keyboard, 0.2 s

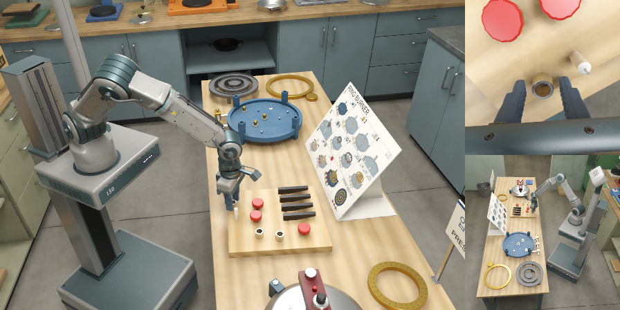R -42 871 900, 0 100 0, -42 0 -91, 40. Base. Camera 922, -3 60 80, 100 5 0

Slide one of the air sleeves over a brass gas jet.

> f5
